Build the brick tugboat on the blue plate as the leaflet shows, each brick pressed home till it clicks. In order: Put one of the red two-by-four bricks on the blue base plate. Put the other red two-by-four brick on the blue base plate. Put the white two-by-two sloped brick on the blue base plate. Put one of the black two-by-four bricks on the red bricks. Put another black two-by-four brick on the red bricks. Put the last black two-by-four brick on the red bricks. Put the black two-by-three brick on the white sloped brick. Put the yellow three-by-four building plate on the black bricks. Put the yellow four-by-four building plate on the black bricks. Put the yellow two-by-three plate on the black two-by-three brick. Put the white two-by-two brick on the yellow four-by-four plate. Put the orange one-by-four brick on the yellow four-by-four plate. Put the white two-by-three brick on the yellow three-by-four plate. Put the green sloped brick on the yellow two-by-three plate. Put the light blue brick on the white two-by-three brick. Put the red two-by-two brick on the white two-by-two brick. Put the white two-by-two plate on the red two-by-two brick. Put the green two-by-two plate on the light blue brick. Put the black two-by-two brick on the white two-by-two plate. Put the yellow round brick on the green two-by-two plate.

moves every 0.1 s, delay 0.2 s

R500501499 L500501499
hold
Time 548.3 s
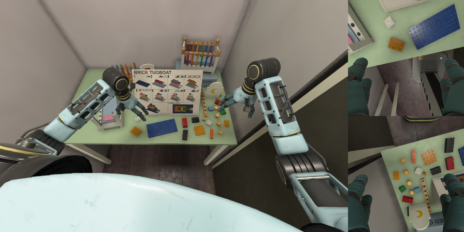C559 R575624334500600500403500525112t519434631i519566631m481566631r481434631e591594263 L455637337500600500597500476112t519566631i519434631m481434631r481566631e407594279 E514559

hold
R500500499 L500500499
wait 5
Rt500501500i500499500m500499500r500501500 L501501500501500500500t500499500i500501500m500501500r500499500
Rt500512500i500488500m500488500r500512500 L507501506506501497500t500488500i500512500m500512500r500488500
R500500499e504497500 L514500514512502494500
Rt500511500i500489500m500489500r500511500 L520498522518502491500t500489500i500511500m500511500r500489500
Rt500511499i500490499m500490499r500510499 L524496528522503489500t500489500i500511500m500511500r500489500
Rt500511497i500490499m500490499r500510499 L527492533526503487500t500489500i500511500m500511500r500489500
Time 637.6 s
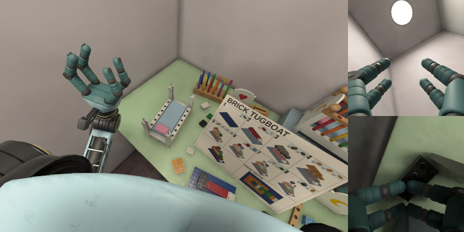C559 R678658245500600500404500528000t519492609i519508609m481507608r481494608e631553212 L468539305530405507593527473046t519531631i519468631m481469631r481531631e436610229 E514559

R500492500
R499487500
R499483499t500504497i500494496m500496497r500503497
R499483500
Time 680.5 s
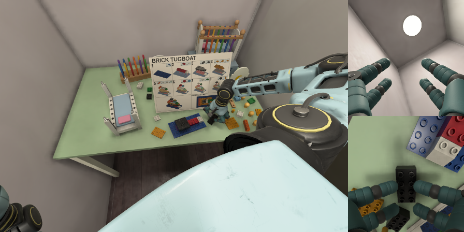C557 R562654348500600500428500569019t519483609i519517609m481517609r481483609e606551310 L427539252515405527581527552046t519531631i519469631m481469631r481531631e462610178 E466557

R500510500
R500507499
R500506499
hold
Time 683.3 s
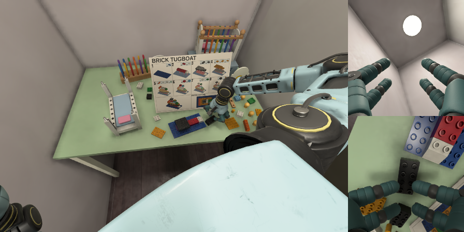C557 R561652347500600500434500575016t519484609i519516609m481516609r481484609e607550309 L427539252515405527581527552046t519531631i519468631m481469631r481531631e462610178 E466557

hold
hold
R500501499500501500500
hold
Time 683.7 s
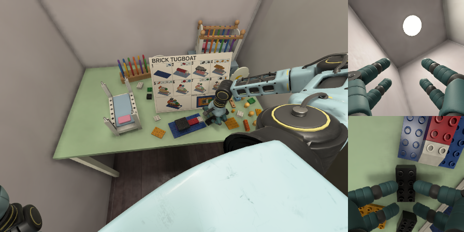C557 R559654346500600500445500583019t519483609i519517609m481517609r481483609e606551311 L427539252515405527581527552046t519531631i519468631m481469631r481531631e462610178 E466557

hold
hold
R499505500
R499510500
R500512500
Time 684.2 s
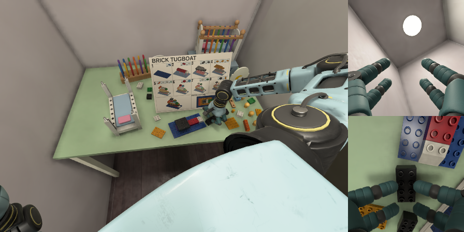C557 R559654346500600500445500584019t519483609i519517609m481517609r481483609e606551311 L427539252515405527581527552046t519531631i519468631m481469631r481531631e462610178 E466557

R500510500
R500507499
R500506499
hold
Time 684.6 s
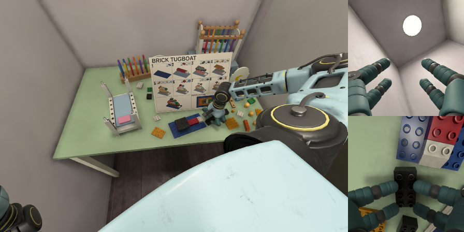C557 R559658346500600500445500584019t519483609i519517609m481517609r481483609e605552312 L427539252515405527581527552046t519531631i519468631m481469631r481531631e462610178 E466557

hold
hold
Rt500505500i500496500m500495500r500505500
Rt500504498i500494497m500494497r500506497
Ri500494496m500493496r500506496
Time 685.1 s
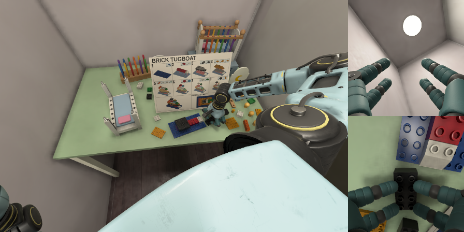C557 R559659346500600500445500584019t519483609i519517609m481517609r481483609e604552313 L427539252515405527581527552046t519531631i519468631m481469631r481531631e462610178 E466557

Rt500500499i500498498m500497498r500503498
Ri500498498m500497498r500503498
R500498499t500501499i500497498m500496497r500504497
R500495499r500505497
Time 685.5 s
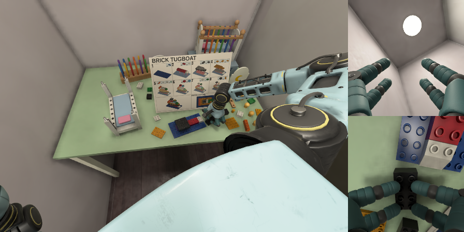C557 R559659346500600500445500584013t519485608i519514608m481515609r481484609e604552313 L427539252515405527581527552046t519531631i519468631m481469631r481531631e462610178 E466557

R500489500t500502498i500496497m500495496
R500485500r500506496
R499483500t500503498i500495497m500494496r500507496
R500484500m500493496r500507495
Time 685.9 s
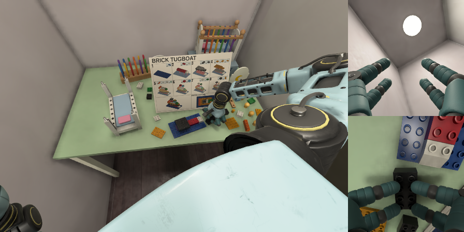C557 R559656346500600500445500584013t519485608i519514608m481515608r481484609e605552312 L427539252515405527581527552046t519531631i519468631m481469631r481531631e462610178 E466557

R499489499t500504498i500494497m500493495r500508495
R500495499t500504497i500494496m500492494r500509494
Ri500493495m500491494r500509493
Rt500505497i500492495r500510493
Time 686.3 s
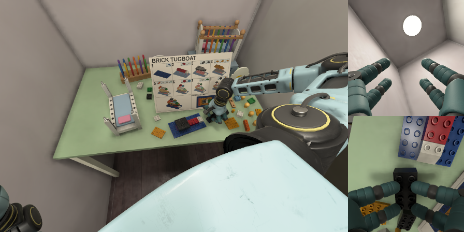C557 R559651346500600500445500584013t519485608i519514608m481515608r481484609e607550310 L427539252515405527581527552046t519531631i519469631m481469631r481531631e462610178 E466557

Rm500490493
Rt500506496i500491494r500511492
R498495499500498500500m500489492r500512491
R496484499500496500500i500490493m500488491
R490477498500488500500
R481475497500477500500t500507495i500489492r500513489
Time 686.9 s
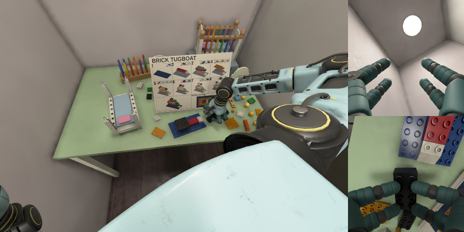C557 R559651346500600500445500584013t519485608i519514608m481515608r481485608e607550309 L427539252515405527581527552046t519531631i519468631m481469631r481531631e462610178 E466557

R471480495500464500500i500488492m500487490r500514489
R463485494500454500500i500488491m500486489
R458489493500448500500t500508494i500487490r500515488
R456490492500446500500m500485488
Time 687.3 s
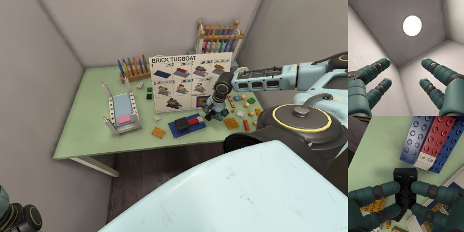C557 R554643345500600500428500570013t519485608i519514608m481515608r481485608e608549309 L427539252515405527581527552046t519531631i519468631m481469631r481531631e462610178 E466557

R457491493500446500500t500509494i500486490r500516487
R459493493500449500500t500509493i500486489m500484487r500517486
R464498494500455500500
R470505495500463500500t500510493i500485488m500483486r500517485e480508518
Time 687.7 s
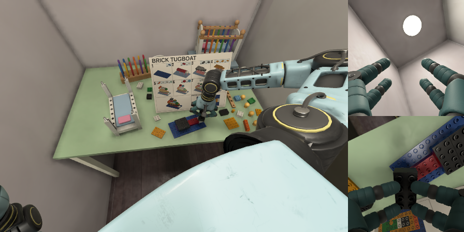C557 R540640343500600500402500518013t519485608i519514608m481515608r481485608e603552315 L427539252515405527581527552046t519531631i519469631m481469631r481531631e463610178 E466557

R478513496500473500500
R486519497500482501500
R493519498t500509494i500486489m500484487r500517486
R497513499t500507495i500488492m500487489r500514489
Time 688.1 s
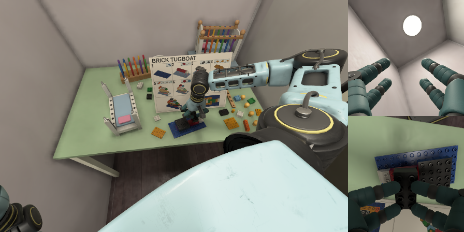C557 R530640342500600500404500472013t519486608i519514608m481515609r481485608e596555321 L427539252515405527581527552046t519531631i519468631m481469631r481531631e463610178 E466557

R499507499500499500500t500506496i500489493m500487491r500513490
hold
hold
Rm500487490
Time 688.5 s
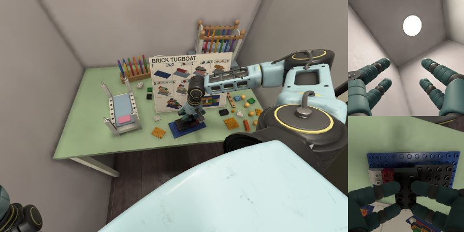C557 R528645341500600500407500464013t519485608i519514608m481515609r481485608e594557322 L427540252515405527581527552046t519531631i519468631m481469631r481531631e463610178 E466557

hold
hold
hold
R501501499
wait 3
R501502500501500500500
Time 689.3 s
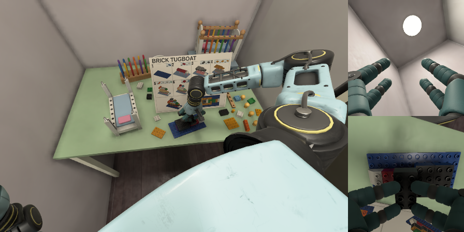C557 R528645341500600500407500464013t519485608i519514608m481515609r481485608e594557322 L427540252515405527581527552046t519531631i519468631m481469631r481531631e463610178 E466557

R501505500502499501500
R502509500
R501513500
R500515500
R499515499
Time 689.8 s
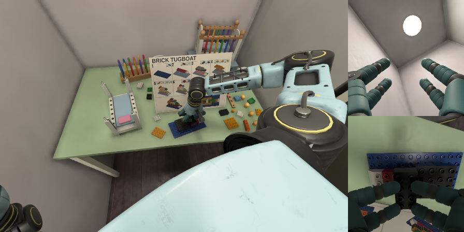C557 R528646341499600501407500464013t519486608i519514608m481515609r481485608e594557322 L427540252515405527581527552046t519531631i519468631m481469631r481531631e463610178 E466557

R498511499
R497507498
R497504499
R498502501
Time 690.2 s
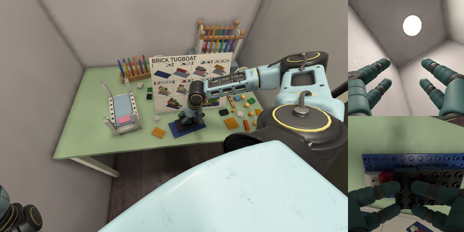C557 R528651341499600501407500464013t519486608i519514608m481515609r481485608e593559323 L427540252515405527581527552046t519531631i519468631m481469631r481531631e463610177 E466557

R499502500
R500501499
R501502497
R501502497
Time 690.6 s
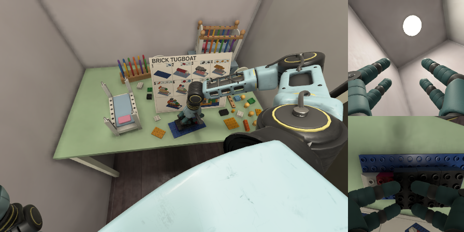C557 R527652341499600501407500464013t519485608i519514608m481515609r481485608e592559323 L427540252515405527581527552046t519531631i519468631m481469631r481531631e463610178 E466557

Ri500489492m500486489r500514489
R500503500t500508495i500487490m500485487r500516487
R500505501499500500500t500509494i500485489m500483485r500517485
R500507501498500499500i500484488m500483484r500518484
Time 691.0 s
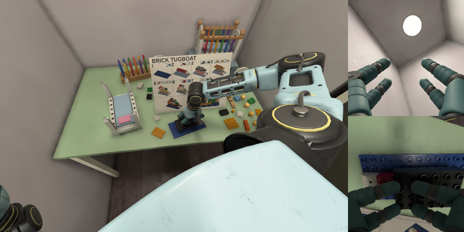C557 R527652341499600502407500464013t519486608i519514608m481515609r481485608e592559323 L427540252515405527581527552046t519531631i519468631m481469631r481531631e463610178 E466557

R500509501
R500510501
hold
Rt500510492i500484486m500483485r500518485
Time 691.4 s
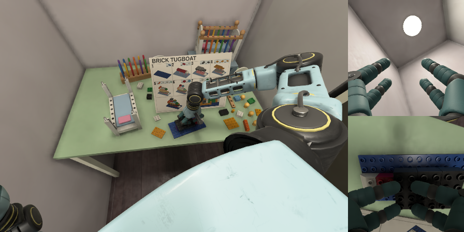C557 R527653341500600500407500464012t519485608i519514608m481515608r481484608e591560324 L427540252515405527581527552046t519531631i519468631m481469631r481531631e463610178 E466557

R500505500
R500502500i500483486m500482485
R500501500t500511492
Rt500511491i500483485
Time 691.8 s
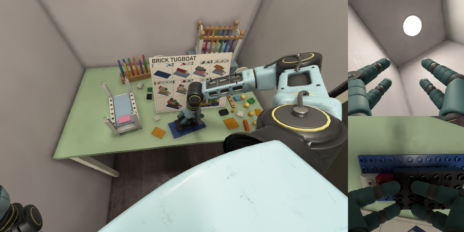C557 R527653341500600500407500464013t519485607i519514608m481515608r481484608e591560324 L427540252515405527581527552046t519531631i519468631m481469631r481531631e463610178 E466557

hold
R500501500
Rt500508494i500486490m500485489r500515489
Rt500507495i500488491m500487491r500513491
hold
hold
Rt500504498i500494496m500493496r500507496
Rt500500499i500499500m500499500r500500499
Rt500498500i500502500m500502500r500498500
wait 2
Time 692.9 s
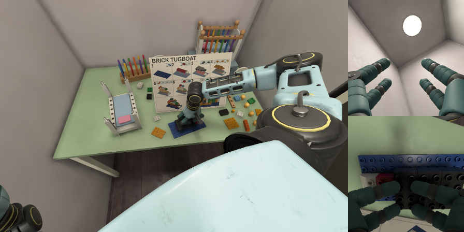C557 R527652341500600500407500464014t519484607i519514608m481515608r481484608e591560324 L427540252515405527581527552046t519531631i519468631m481469631r481531631e463610178 E466557

R500500499
R500498499
R500495499
R502488500i500501500r500501500
R505480502500501500500t500500501i500501501r500500501
R514477507t500499501i500501501m500501501
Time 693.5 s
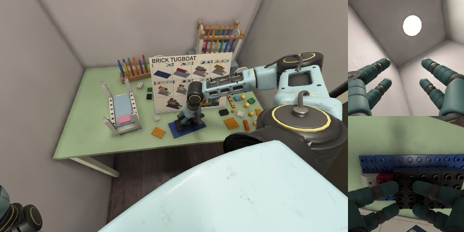C557 R527652341500600500407500464016t519484608i519516608m481517608r481483608e592559324 L427540252515405527581527552046t519531631i519468631m481469631r481531631e463610178 E466557

R527481512500502500500i500501501
R544489519500503500500
R559497526500504500500
R570503531500505500500
